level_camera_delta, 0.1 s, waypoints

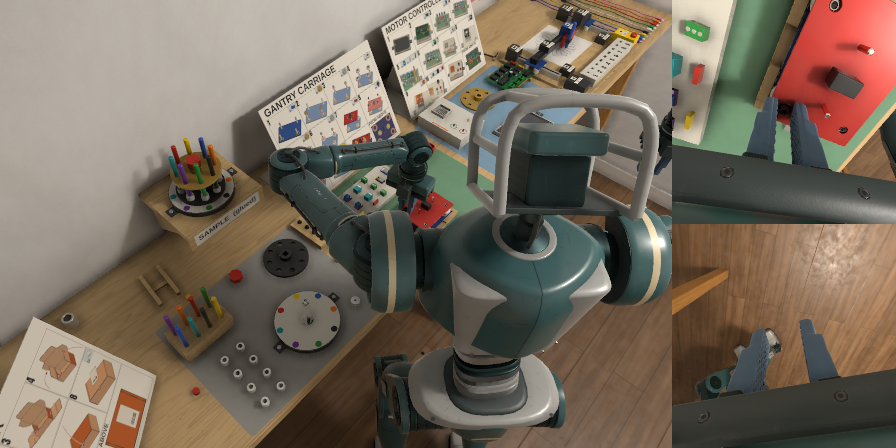R 810 972 956, -1 100 0, 96 1 -27, 30. L 179 1034 880, -1 100 1, 84 1 -54, 14. Base. Camera 1946, 0 78 62, 100 0 0

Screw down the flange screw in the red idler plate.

R499500500500500500500 L500500500501417499500 B500500500
